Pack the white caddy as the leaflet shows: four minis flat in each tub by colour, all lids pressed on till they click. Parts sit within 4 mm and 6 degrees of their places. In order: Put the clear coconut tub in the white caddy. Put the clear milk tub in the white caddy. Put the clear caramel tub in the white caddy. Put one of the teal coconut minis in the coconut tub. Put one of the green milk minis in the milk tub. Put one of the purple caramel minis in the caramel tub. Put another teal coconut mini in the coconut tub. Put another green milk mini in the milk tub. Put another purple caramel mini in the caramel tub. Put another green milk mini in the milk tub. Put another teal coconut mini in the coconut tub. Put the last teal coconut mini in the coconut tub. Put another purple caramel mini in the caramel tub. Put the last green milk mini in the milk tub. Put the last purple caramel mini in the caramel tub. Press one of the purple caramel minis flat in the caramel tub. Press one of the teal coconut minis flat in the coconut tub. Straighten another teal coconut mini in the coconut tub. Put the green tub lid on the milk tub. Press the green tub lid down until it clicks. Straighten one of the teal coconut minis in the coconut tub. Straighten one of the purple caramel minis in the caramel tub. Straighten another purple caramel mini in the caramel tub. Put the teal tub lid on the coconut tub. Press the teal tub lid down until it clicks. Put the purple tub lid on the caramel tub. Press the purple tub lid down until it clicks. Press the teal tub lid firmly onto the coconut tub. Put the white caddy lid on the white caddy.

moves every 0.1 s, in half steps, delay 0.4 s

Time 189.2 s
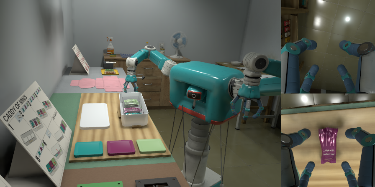C517 R489620655500600499438499422081t500452623i547500623m500547623r453500623e522554719 L610580468500600500537500593056t500535623i535500623m500465623r465500623e679547479

R493528499
R501524501
R501516501
R500508500
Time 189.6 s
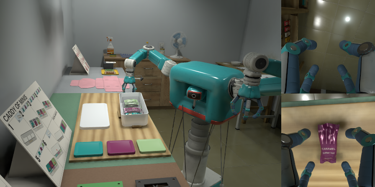C517 R486623654500600501440500420081t500452623i547500623m500547623r453500623e519553717 L610580468500600500537500593056t500535623i535500623m500465623r465500623e679547479

hold
Rt500500501
hold
R500502500t500505501i495500501m500496501r505500501
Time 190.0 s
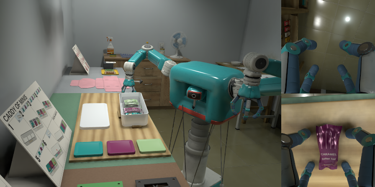C517 R485627654500600500440500420081t500452623i547500623m500547623r453500623e517553716 L611580468500600500537500593056t500535623i535500623m500465623r465500623e679547479

R500494500t500512500i487500501m500488501r512500501
R500488500m500488500r512500500
R501488501500500500500t500512500i488500500m500488500r512500500
Rt500512500i488500500m500487500r513500500
Rt500503499i495500499m500495499r505500499
Rt500506498i490500497m500490497r510500497
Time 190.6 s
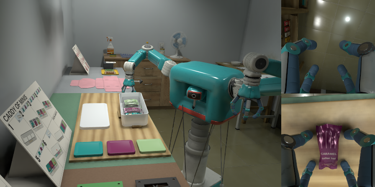C517 R485627654500600500440500420069t500459624i541500624m500542624r458500624e518553716 L610580468500600500537500593056t500535623i535500623m500465623r465500623e679547479

Rr507500497
Rt500507498i490500497m500492498r508500498
Ri491500498m500491498r509500498
Rt500507498i490500497m500490497r510500497
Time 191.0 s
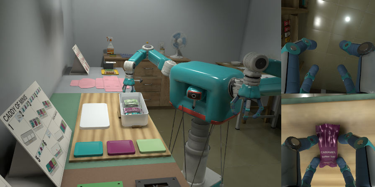C517 R486626654500600500440500420049t500468623i532500624m500531623r468500623e518553717 L610580468500600500537500593056t500535623i535500623m500465623r465500623e679547479

Rt500508498i489500497m500489497r511500497
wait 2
R500494500
R500470497
R501440496
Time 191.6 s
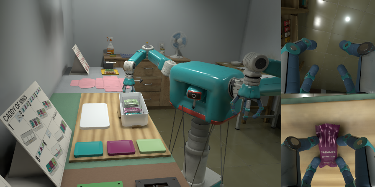C517 R486626654500600500440500420045t500470623i529500622m500529623r470500622e518553717 L610580468500600500537500593056t500535623i535500623m500465623r465500623e679547479

R504422487
R506420475500496500500
R506426458501480499500
R507436445504462499500
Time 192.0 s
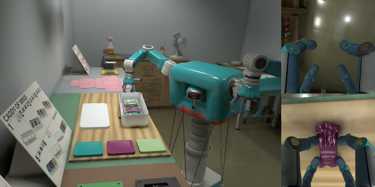C517 R485621654500600500440500420045t500470623i529500622m500529623r471500623e518553717 L610580468500600500537500593056t500535623i535500623m500465623r465500623e679547479

R510454436506440500500
R510470434506424500500
R508482435506418497500
R508490435507416496500e449476435
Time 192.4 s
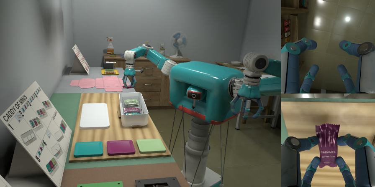C517 R486605647500600501449501414045t500470623i529500622m500529623r471500623e516552715 L610580468500600500537500593056t500535623i535500623m500465623r465500623e679547479

R511496435507416496500e455474429
R511496435507414496500
R507494434510414490500
R503490432513416484500
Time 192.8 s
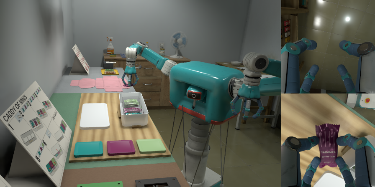C517 R488600632500600506504506400045t500470623i529500622m500529623r471500623e503547703 L610580468500600500537500593056t500535623i535500623m500465623r465500623e679547479

R503492432511416483500
R506494435508416483500
R507496439506416483500e479498419
R508498438504418484500e484498422
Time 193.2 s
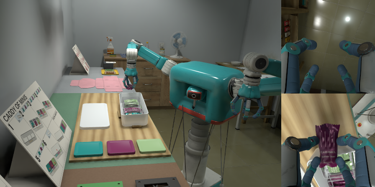C517 R490599618500599513564510424045t500470623i529500622m500529623r471500623e493542686 L610580468500600500537500593056t500535623i535500623m500465623r465500623e679547479

R510500434504418484500e487502419
R511502429504420484500
R513504422504420482500
R514508418503418480500
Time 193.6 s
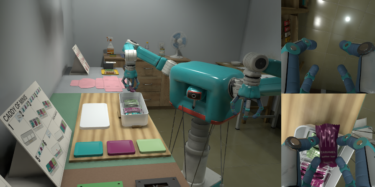C517 R491598604503598521597502477045t500470623i529500622m500529623r471500623e486541667 L610580468500600500537500593056t500535623i535500623m500465623r465500623e679547479

R514516418504416479500
R513524428506422480500e508524412
R511534446503446486500
R508538466501470493500
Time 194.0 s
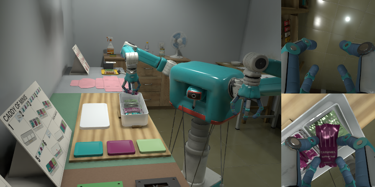C517 R493599587502597526592488538045t500470623i529500622m500529623r471500623e483543648 L610580468500600500537500593056t500535623i535500623m500465623r465500623e679547479

R504526484500486497500
hold
R501498501
hold
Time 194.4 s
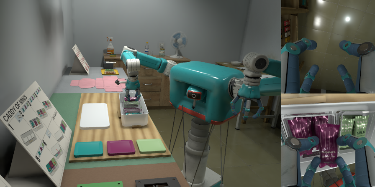C517 R495606573502595530561475575045t500470623i529500622m500529623r471500623e484549630 L610580467500600500537500593056t500535623i535500623m500465623r465500623e679547479

hold
R497500503499504501500
R494506506
R496514504
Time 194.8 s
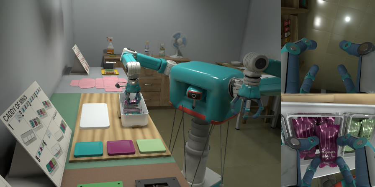C517 R495608572501595530558475577045t500470623i529500622m500529623r471500623e484551628 L610580468500600500537500593056t500535623i535500623m500465623r465500623e679547479

R500520503500502500500
R503522503
R501516501
R501506501
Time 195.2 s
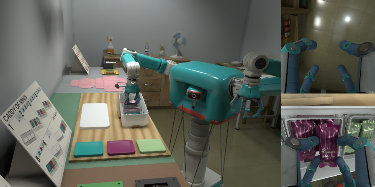C517 R495610572501596529560476576045t500470623i529500622m500529623r471500623e484552628 L610580468500600500537500593056t500535623i535500623m500465623r465500623e679547479

hold
R501498501
hold
Ri490500497
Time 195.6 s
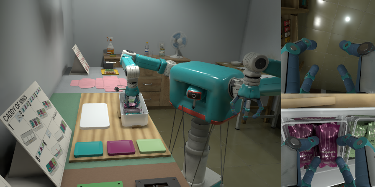C517 R495614572501596529560476576045t500470623i529500622m500529623r471500623e483554628 L610580468500600500537500593056t500535623i535500623m500465623r465500623e679547479

Rt500504499i494500498m500493498r507500498
Rt500499500i501500500m500500499r500500499
Rt500495500i506500500m500505500r495500500
Ri506500501m500506501
Rt500496500i506500501m500506501r495500501
R501496501i503500501m500503501r497500501
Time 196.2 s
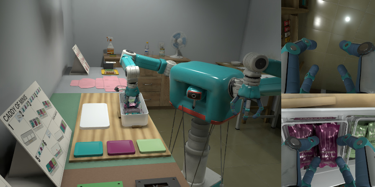C517 R495614572501596529560476576045t500470623i529500622m500529623r470500623e483555628 L610580468500600500537500593056t500535623i535500623m500465623r465500623e679547479

R500482500i501500500m500501500r499500501
R500468500
R500462500
R499462499
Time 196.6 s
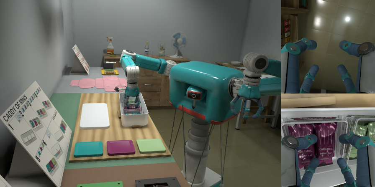C517 R495614572501596529560476576056t500466623i534500623m500535623r466500623e483555628 L610580468500600500537500593056t500535623i535500623m500465623r465500623e679547479

R500474500
hold
hold
hold
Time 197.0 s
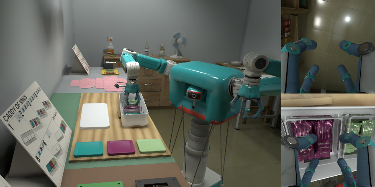C517 R494608572501596529560476576056t500465623i535500623m500535623r465500624e484552629 L610580468500600500537500593056t500535623i535500623m500465623r465500623e679547479

R501500499t500508500i492500500m500491500r509500500
R503502497501500501500t500511500i488500500m500487500r513500500
R504504499t500511500i488500500
R504502499t500503499i495500499m500495498r506500498
R504504499t500506498i490500497m500490496r510500496
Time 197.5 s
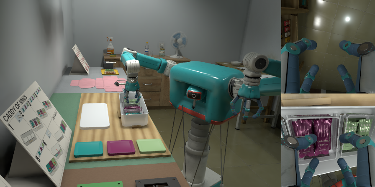C517 R494606572501596529560476576056t500465623i535500623m500535623r465500624e484551629 L610580468500600500537500593056t500535623i535500623m500465623r465500623e679547479

R504504499t500501500i499500499m500498499r502500499
R504504499t500504500i495500499m500494499r506500499e503494497
R503504497t500505499i492500498m500492498r508500498e503496494
R504508499t500500501i501500502m500502502r498500502
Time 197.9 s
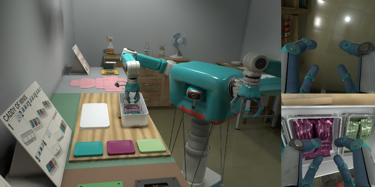C517 R495608571501595530560476576034t500476622i524500623m500523623r477500623e484552628 L610580468500600500537500593056t500535623i535500623m500465623r465500623e679547479

R501516501t500501500i499500500m500500501r500500501
R500518503t500497501i505500502m500506502r494500502
R503518503r496500501
R503520503m500503501
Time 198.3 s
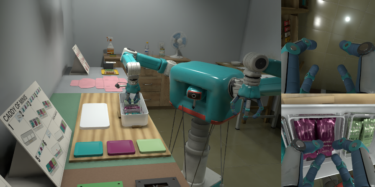C517 R495609571501595530560476576022t500481622i517500621m500516621r484500621e485551627 L610580468500600500537500593056t500535623i535500623m500465623r465500623e679547479

R501518501
R500510503
R500500506
R501496507
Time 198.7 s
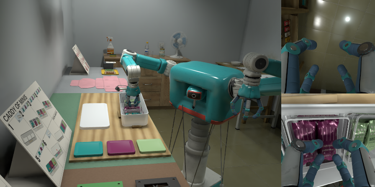C517 R496614571501595530560476576029t500478623i520500623m500521623r480500623e484554627 L610580468500600500537500593056t500535623i535500623m500465623r465500623e679547479

R501498507
R500498506
R500498506t500500501
R500498506
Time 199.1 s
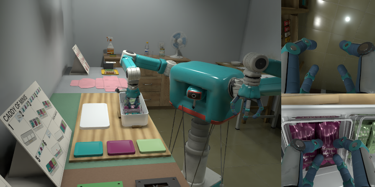C517 R495616572501595530561476576030t500478623i521500623m500522623r479500623e484555627 L610580468500600500537500593056t500535623i535500623m500465623r465500623e679547479

R501498507
Rt500501500
R499498504
R499488501
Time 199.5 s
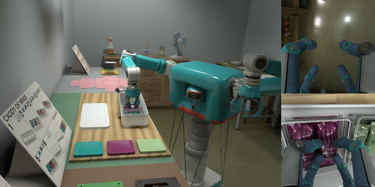C517 R495616572501595530560476576030t500478623i521500623m500522623r478500623e483555628 L610580468500600500537500593056t500535623i535500623m500465623r465500623e679547479

R500478500
R501472499
R501474499
R500482500
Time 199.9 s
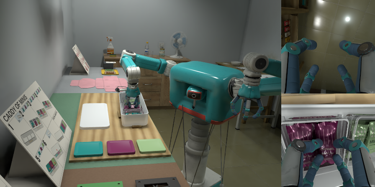C517 R495615573501595530560476576030t500478623i521500623m500522623r478500623e483555629 L610580468500600500537500593056t500535623i535500623m500465623r465500623e679547479

hold
hold
hold
R500494497494500500500t500492500i509500500m500508500r492500500
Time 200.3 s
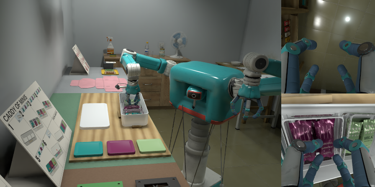C517 R495610573501595530560476576029t500479623i521500623m500522623r478500623e484553629 L610580468500600500537500593056t500535623i535500623m500465623r465500623e679547479

R500488494486502500500t500483500i517500500m500516500r483500500
R501486493483502497500i516500500m500516500
R501488493483500497500
R501488493483500497500e496494524
R500486494483500497500e497490525
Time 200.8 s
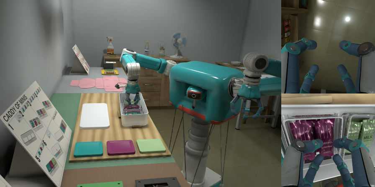C517 R495610572501596528560477576032t500477623i522500623m500523623r477500623e484552629 L610580468500600500537500593056t500535623i535500623m500465623r465500623e679547479

R500486494483502497500i501500500
R500488494483502497500
R500492497
hold
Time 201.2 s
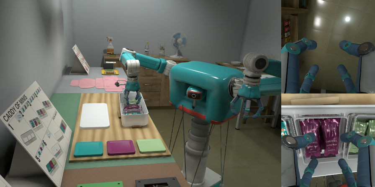C517 R495608570503599516561486578062t500462623i538500623m500538623r462500623e482552634 L610580468500600500537500593056t500535623i535500623m500465623r465500623e679547479

hold
hold
R506498500501500504500
R514500500501500510500
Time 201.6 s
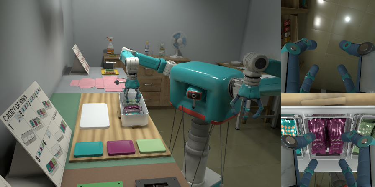C517 R495606569505600505561493579063t500462623i538500623m500538623r461500623e482551638 L610580468500600500537500593056t500535623i535500623m500465623r465500623e679547479

R517502500504498513500
R516504501506498511500
R510510501
R506520503
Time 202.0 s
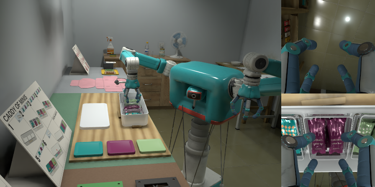C517 R495606569504600505561494579063t500462623i538500623m500539623r461500623e482551638 L610580468500600500537500593056t500535623i535500623m500465623r465500623e679547479

R503524503
R501524501
R503524500
R503524503
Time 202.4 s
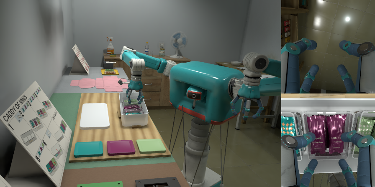C517 R498608569496600508561496579063t500462623i538500623m500539623r461500623e483550635 L610580468500600500537500593056t500535623i535500623m500465623r465500623e679547479

R500514503499500501500
R499502504
R497496506
R497498506
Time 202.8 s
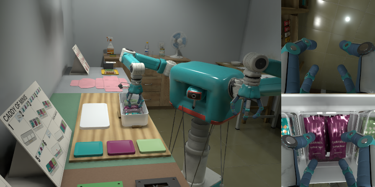C517 R498614569496600508561496579063t500462623i538500623m500539623r461500623e482553635 L610580468500600500537500593056t500535623i535500623m500465623r465500623e679547479

R496498504
R496498504
hold
R500496503
